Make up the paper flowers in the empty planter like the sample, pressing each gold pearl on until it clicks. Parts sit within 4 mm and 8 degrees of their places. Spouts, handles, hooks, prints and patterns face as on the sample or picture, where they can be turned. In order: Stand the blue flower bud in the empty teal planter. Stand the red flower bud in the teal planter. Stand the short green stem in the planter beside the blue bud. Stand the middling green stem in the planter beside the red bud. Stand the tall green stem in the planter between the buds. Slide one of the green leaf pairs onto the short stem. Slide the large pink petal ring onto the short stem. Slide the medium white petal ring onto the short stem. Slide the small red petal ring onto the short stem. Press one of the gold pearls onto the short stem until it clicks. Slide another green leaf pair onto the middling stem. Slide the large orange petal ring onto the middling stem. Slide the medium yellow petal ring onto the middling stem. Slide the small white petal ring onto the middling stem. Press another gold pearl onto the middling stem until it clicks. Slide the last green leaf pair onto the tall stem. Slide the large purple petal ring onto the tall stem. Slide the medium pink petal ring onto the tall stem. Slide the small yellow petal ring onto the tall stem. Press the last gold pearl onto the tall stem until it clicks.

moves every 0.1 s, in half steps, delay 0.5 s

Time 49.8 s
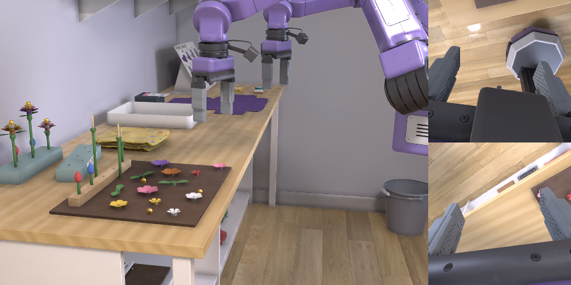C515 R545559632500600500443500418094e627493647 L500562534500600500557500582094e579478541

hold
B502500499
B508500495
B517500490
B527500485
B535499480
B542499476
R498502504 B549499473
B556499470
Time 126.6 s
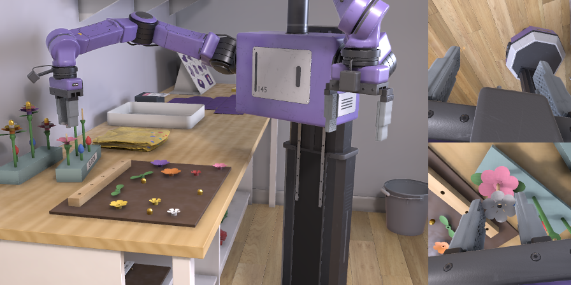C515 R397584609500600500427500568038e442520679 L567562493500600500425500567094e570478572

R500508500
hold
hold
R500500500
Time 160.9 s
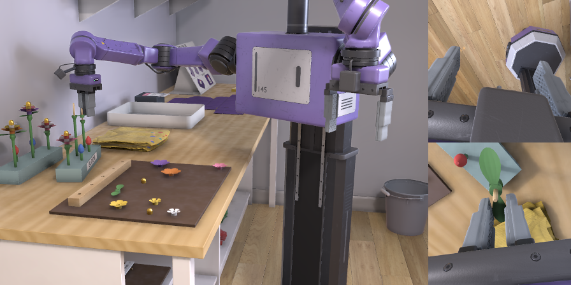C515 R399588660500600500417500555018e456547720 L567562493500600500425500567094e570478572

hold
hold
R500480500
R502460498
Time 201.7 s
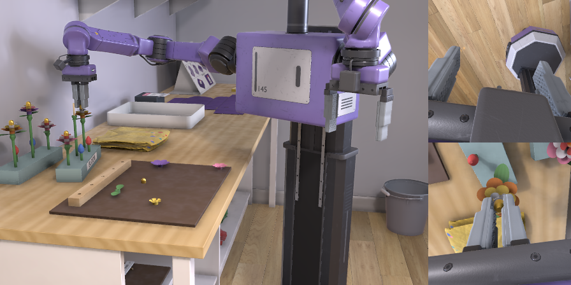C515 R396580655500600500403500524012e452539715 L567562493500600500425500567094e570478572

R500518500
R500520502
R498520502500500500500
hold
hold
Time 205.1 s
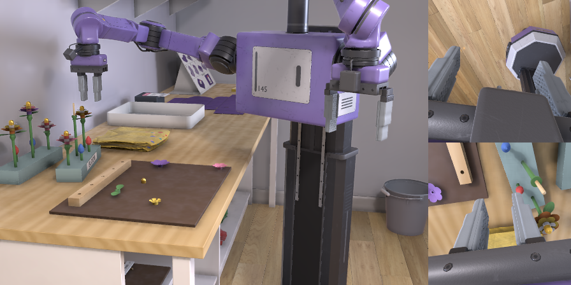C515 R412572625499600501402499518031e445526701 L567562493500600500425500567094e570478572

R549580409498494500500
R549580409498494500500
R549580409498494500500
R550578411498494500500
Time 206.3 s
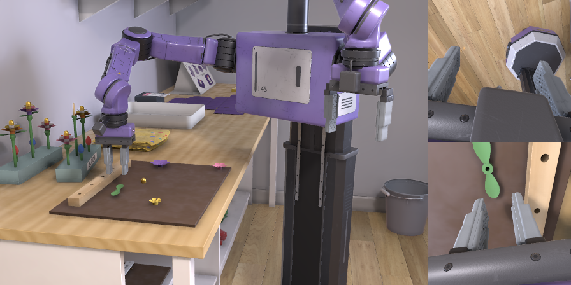C515 R436611580500600501400500508031e440530661 L567562493500600500425500567094e570478572

R500530498
R500538498
R500534500
R500522500498498500500
hold
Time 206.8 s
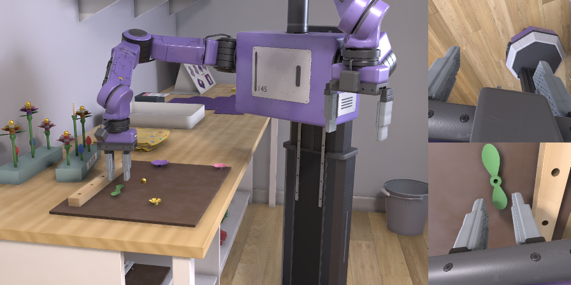C515 R437613578500600500400500507031e440532657 L567562493500600500425500567094e570478572

hold
R500498500500500500500
R500498500500500500486
hold
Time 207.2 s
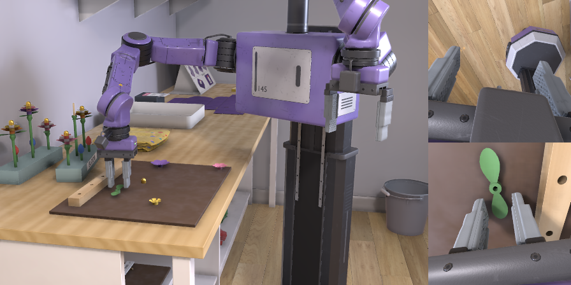C515 R437618577500600500400500507031e440535656 L567562493500600500425500567094e570478572

hold
hold
hold
hold
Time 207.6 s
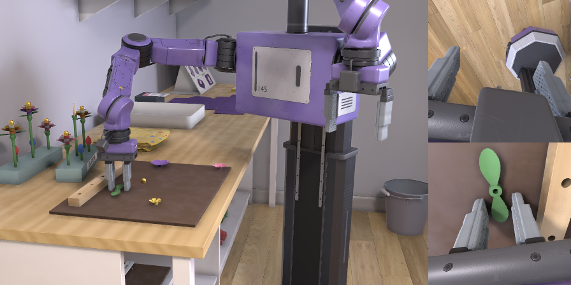C515 R437619577500600500400500506031e440535656 L567562493500600500425500567094e570478572

R500482500
R498462504
R488436521
R476420543
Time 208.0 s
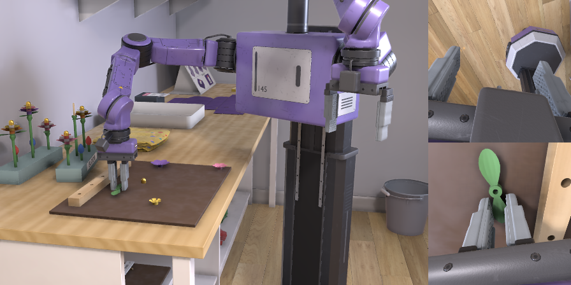C515 R437619577500600500400500506018e440535656 L567562493500600500425500567094e570478572

R460416566
R450422581
R443430592
R441430592
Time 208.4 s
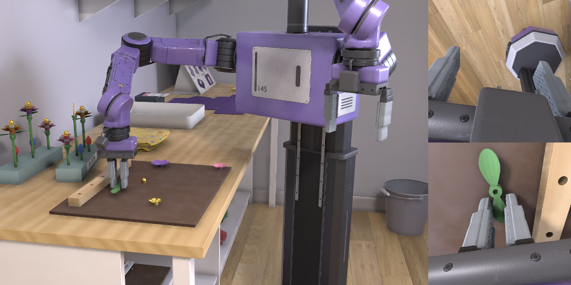C515 R437617577500600499400500506018e440534657 L567562493500600500425500567094e570478572

R441432594
R443430594
R443430594
R443430594
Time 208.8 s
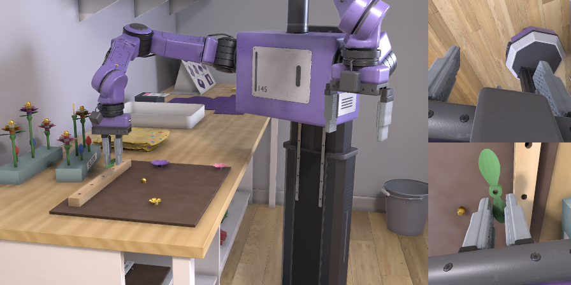C515 R431603587500600499400500506018e439527669 L567562493500600500425500567094e570478572

R441432594
R441432594
R441434592
R444440588
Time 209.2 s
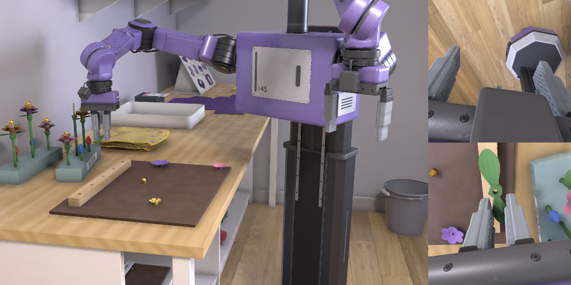C515 R420589606500600499400500506018e442524689 L567562493500600500425500567094e570478572

R453456575
R465472558
R479486532
hold
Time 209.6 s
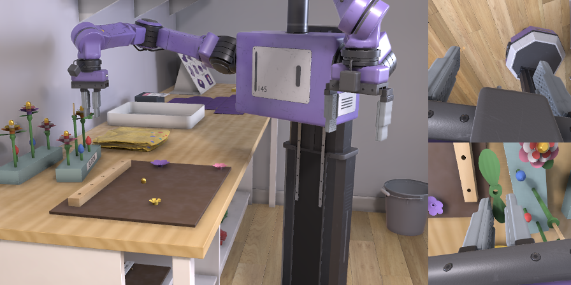C515 R411578621500600499400500506018e445525698 L567562493500600500425500567094e570478572

hold
R500500500
hold
R498502502
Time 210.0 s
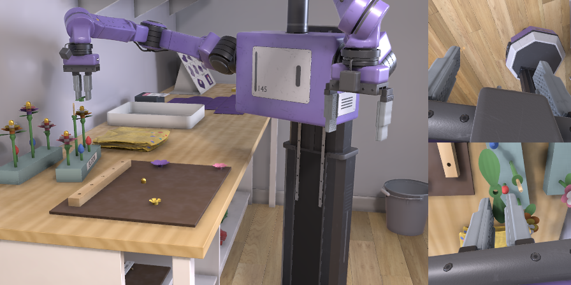C515 R403569634500600499400500506018e447526705 L567562493500600500425500567094e570478572

R488504501
R476508500
R472510499502502500500e492498483
R474510501
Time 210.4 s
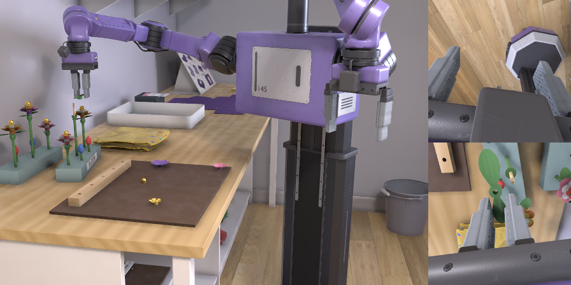C515 R402568636500600500400500506018e447526705 L567562493500600500425500567094e570478572

R484512502
R494512503
R500514502
R502514502
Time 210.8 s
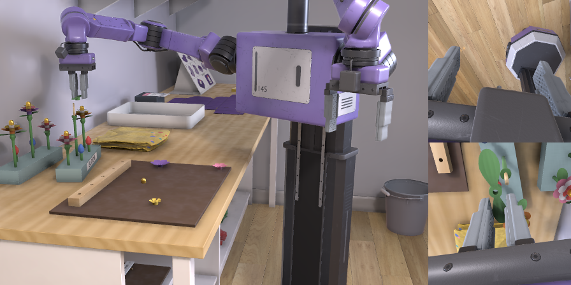C515 R399569636500600500400500506018e447526705 L567562493500600500425500567094e570478572

R502512502
hold
hold
hold
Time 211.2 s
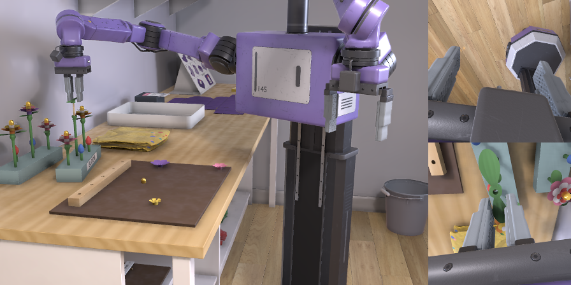C515 R396572636500600500400500507018e446527703 L567562493500600500425500567094e570478572

R500510500
R500522500
R500532498
R498534498
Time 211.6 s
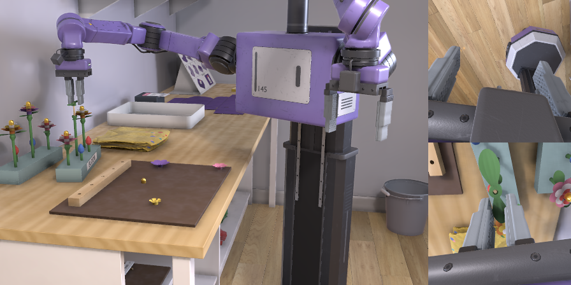C515 R397573637500600500400500507018e446527704 L567562493500600500425500567094e570478572

R500530498
R500522500498500500500
hold
R500504500500500500510
R500500500500500500500
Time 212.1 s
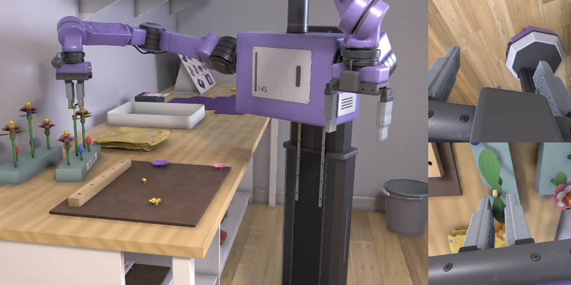C515 R396576637500600500400500507018e446528704 L567562493500600500425500567094e570478572

hold
hold
hold
hold
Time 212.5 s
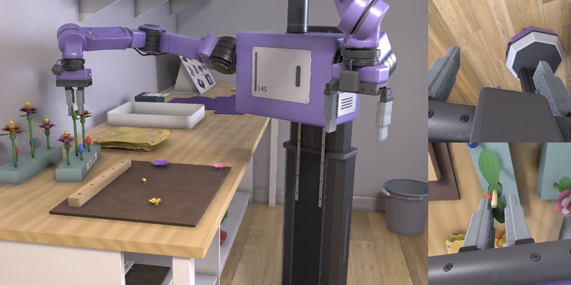C515 R396581636500600500400500507018e446529704 L567562493500600500425500567094e570478572

hold
hold
hold
hold
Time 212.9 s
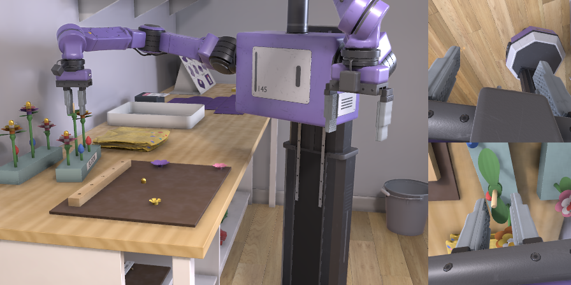C515 R396581636500600500400500507028e446529704 L567562493500600500425500567094e570478572

R500482500
R502462500
R504434500
R514418499500502500500
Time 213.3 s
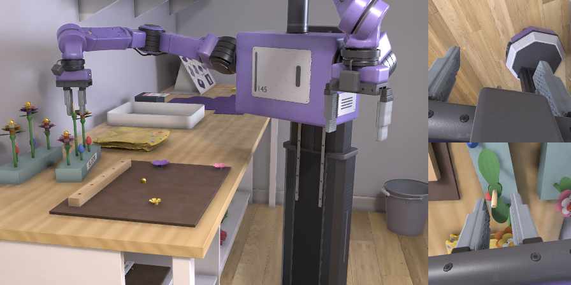C515 R396581636500600500400500507028e446529704 L567562493500600500425500567094e570478572

R538428496500508500500
R566456494500512500500
R594498491500518500500
R605530490500520500538
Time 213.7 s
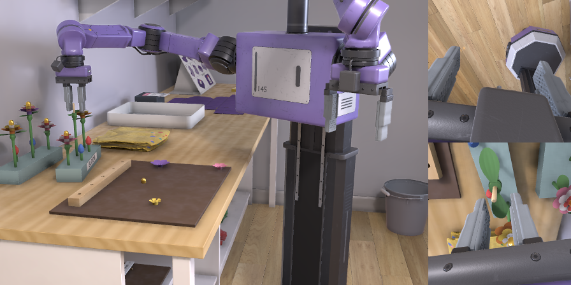C515 R396577636500600500400500507028e446529704 L567562493500600500425500567094e570478572

R607560489502520498500
R600578490502520498500
R596588491500518498500
R593590489500518498500
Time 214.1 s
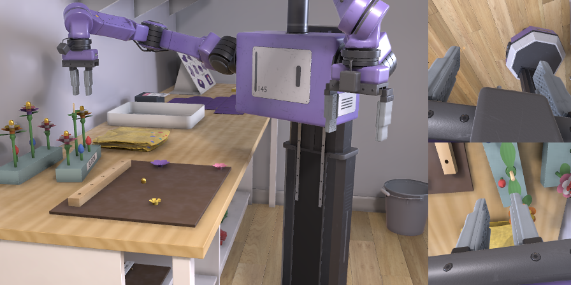C515 R404566636499600500401499512028e447526705 L567562493500600500425500567094e570478572

R593590489500518498500
R594590491500518498500
R592590491498516500500
R592588491498516500500
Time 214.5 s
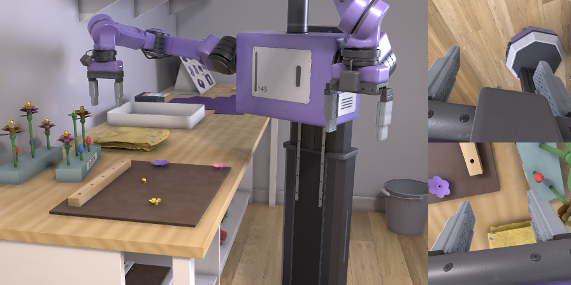C515 R422576634499600500403499524066e450533711 L567562493500600500425500567094e570478572

R590586491498516500500
R586582492500516498500
R570566493500514498500
R550548495500510498500
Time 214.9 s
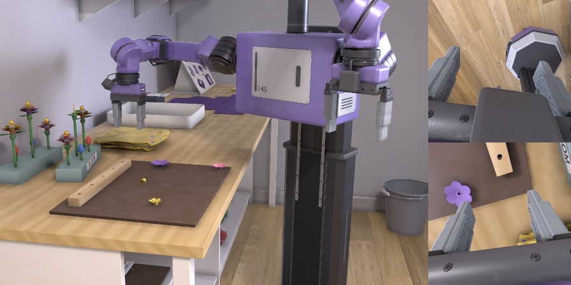C515 R439592632500600501406499535066e451539714 L567562493500600500425500567094e570478572

R526526495
hold
R502500500
hold
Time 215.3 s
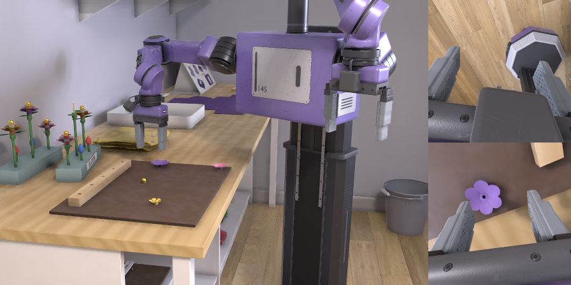C515 R456609630500600500411499545066e450539712 L567562493500600500425500567094e570478572

hold
R500516498
R500530498
R500538498
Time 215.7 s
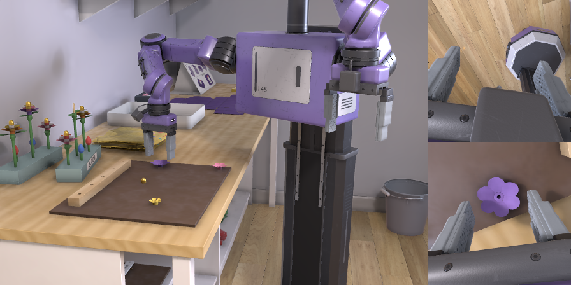C515 R459613629500600500412500547066e448538710 L567562493500600500425500567094e570478572

R500532500
R500520500
R500508500500502500486
R500498500
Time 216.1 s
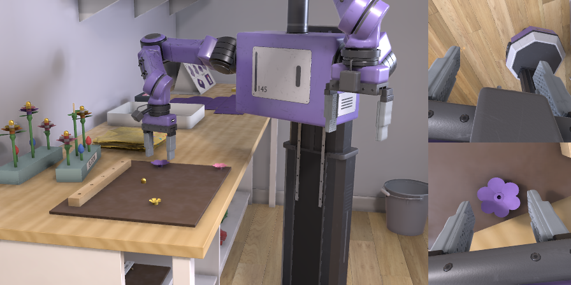C515 R459615629500600500411500547066e448538709 L567562493500600500425500567094e570478572

R500494500
hold
hold
hold
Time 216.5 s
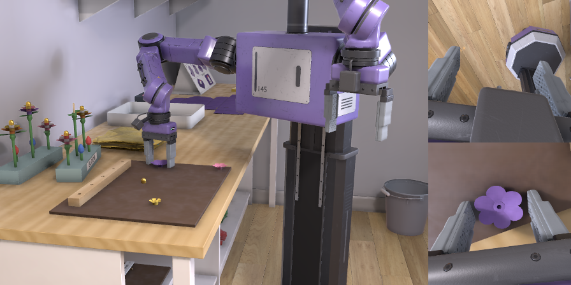C515 R459619629500600500412500547061e447537708 L567562493500600500425500567094e570478572

hold
hold
R500484500
R496464500498500500494
